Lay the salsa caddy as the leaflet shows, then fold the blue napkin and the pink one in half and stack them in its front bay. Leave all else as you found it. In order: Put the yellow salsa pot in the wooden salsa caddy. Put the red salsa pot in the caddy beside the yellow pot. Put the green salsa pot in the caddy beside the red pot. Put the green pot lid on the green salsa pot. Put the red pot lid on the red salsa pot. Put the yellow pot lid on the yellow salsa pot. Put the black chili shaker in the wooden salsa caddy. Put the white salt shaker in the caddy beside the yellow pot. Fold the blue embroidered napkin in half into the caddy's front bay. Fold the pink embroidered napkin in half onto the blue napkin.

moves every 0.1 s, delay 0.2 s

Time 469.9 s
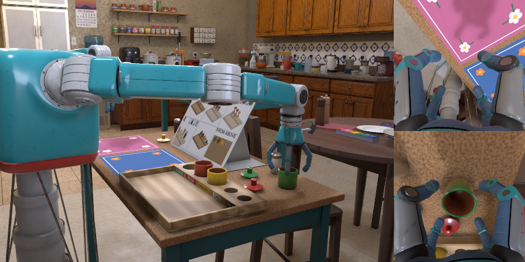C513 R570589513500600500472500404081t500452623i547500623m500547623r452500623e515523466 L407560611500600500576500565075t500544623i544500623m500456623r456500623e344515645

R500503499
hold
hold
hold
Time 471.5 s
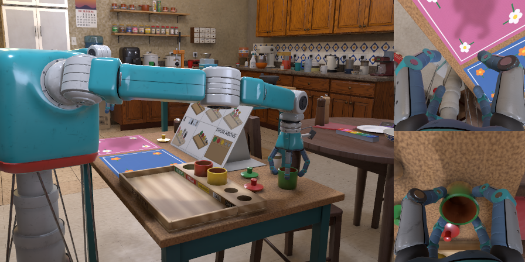C513 R570592513500600500472500404054t500467623i534500623m500535623r465500623e515524466 L407560611500600500576500566075t500544623i544500623m500456623r456500623e344515645

Rt500507498i491500498m500490498r509500498
Rt500511496i485500495m500483495r516500495
R499495499t500512496i483500495m500482495r517500495
R499488500
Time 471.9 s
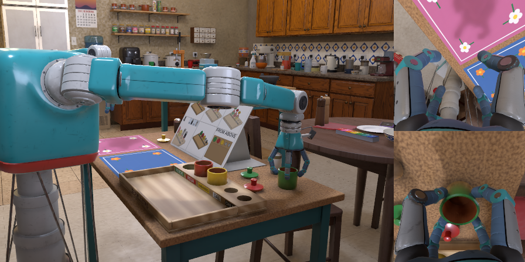C513 R570592513500600500472500404052t500468623i533500623m500534623r467500623e515524466 L407560611500600500576500566075t500544623i544500623m500456623r456500623e344515645

R500478500
R500468500
R493462501
R483460506e500475488
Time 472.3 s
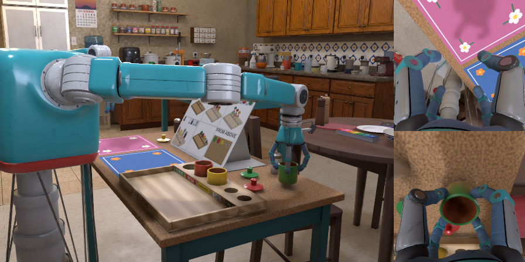C513 R570584513500600500472500404052t500468623i532500623m500533623r467500623e515520465 L407560611500600500576500566075t500544623i544500623m500456623r456500623e344515645

R470467510
R459480514
R453492516
R451497517
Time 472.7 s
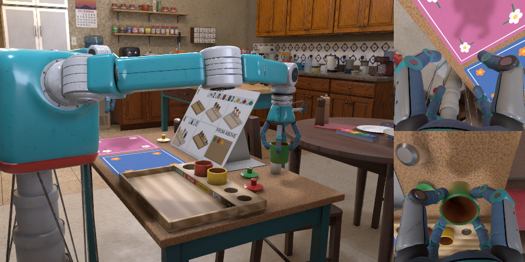C513 R558571517501600500472500404052t500468623i532500623m500533623r467500623e515511458 L407560611500600500576500566075t500544623i544500623m500456623r456500623e344515645

R450498518
R450498518
R450498517501500501500
R450498517
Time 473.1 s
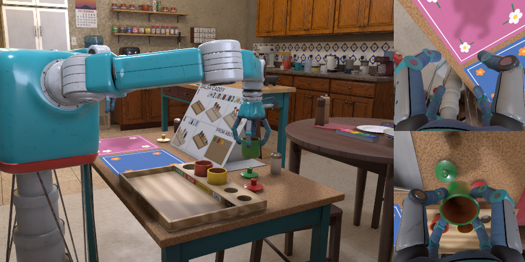C513 R537571524501600499472500404052t500468623i532500623m500533623r467500623e514509455 L407560611500600500576500566075t500544623i544500623m500456623r456500623e344515645

R451499517
R451499518500500501500e500495515
R451500517
R451502517
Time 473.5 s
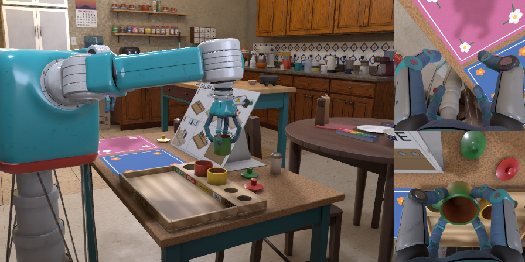C513 R516571532500600500472500404052t500468623i532500623m500533623r467500623e514508459 L407560611500600500576500566075t500544623i544500623m500456623r456500623e344516645

R457508514
R469517510
R482520506
R492517502
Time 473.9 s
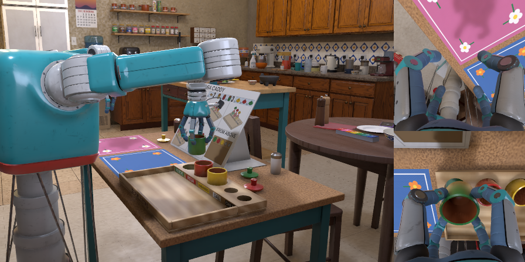C513 R499575538501600500472500404052t500468623i532500623m500533623r467500623e515509467 L406560611500600500576500566075t500544623i544500623m500456623r456500623e344516645

R497511500
hold
hold
hold
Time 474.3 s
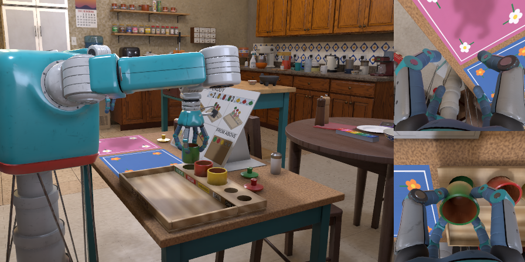C513 R497581538500600500472500404052t500468623i532500623m500533623r467500623e515512469 L407560611500600500576500566075t500544623i544500623m500456623r456500623e344516645

R501501499
R502504498
R502505497
R502505497
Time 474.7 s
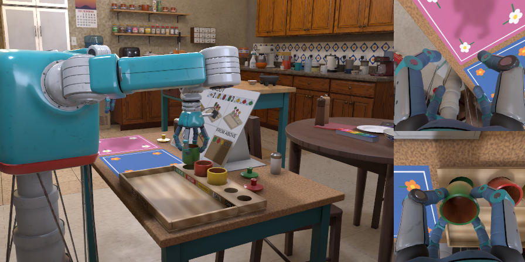C513 R497582538500600500472500404052t500468623i532500623m500533623r467500623e515513469 L407560611500600500576500566075t500544623i544500623m500456623r456500623e344516645

R501505498
R500505499
R499505500
R499506500
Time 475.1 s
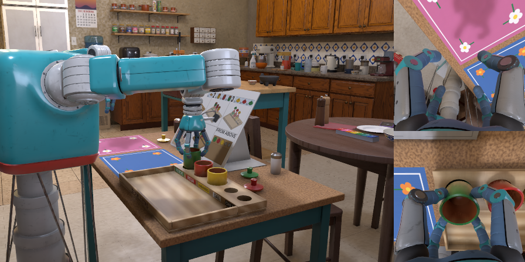C513 R498585537500600500472500404052t500468623i532500623m500533623r467500623e515514468 L407560611500600500576500566075t500544623i544500623m500456623r456500623e344516645

R499507500
R500507500
R500506499
R499505499
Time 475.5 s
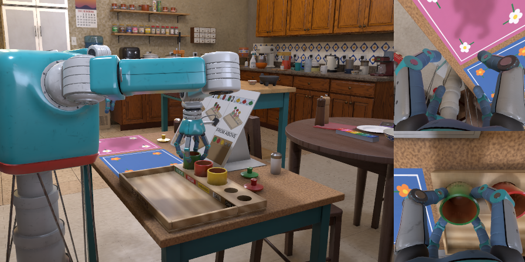C513 R498588538500600500472500404052t500468623i532500623m500533623r467500623e515516469 L407560611500600500576500566075t500544623i544500623m500456623r456500623e344516645

hold
hold
hold
R500500500t500508498i488501497m500487497r513501497
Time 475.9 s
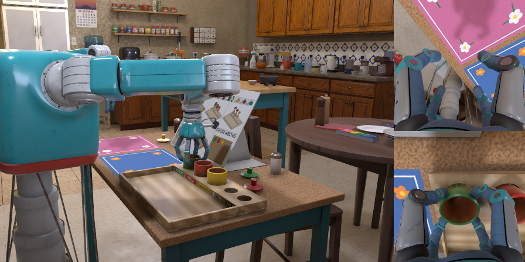C513 R498590537500600500472500404052t500468623i532500623m500533623r467500623e515517469 L406560611500600500576500566075t500544623i544500623m500456623r456500623e344516645

Rt500503499i496500499m500495499r504500499
Rt500499500i501500500m500501500r499500500
Rt500498500i502500500m500502500r498500500
Rt500497500i503500500m500503500r497500500
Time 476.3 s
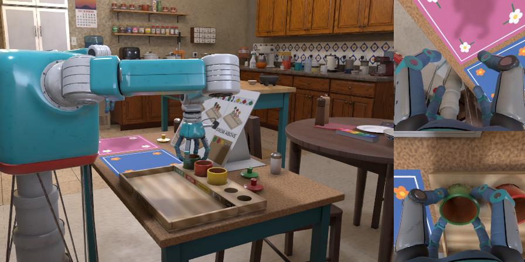C513 R498590538500600500472500404054t500467623i533500623m500534623r466500623e515517469 L406560611500600500576500566075t500544623i544500623m500456623r456500623e344516645

Rt500496500i504500500m500504500r496500500
Rt500490500i510500500m500510500r490500500
Rm500508500r492500500
hold
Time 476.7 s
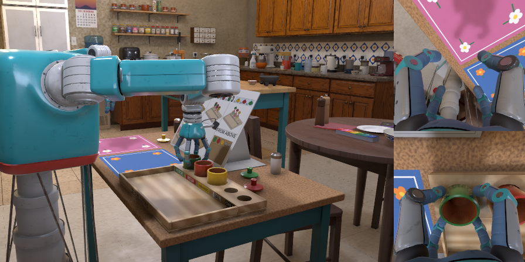C513 R498590538500600500472500404064t500462623i538500623m500539623r461500623e515517469 L407560611500600500576500566075t500544623i544500623m500456623r456500623e344516645

hold
R499497499
R499489499
R500479500
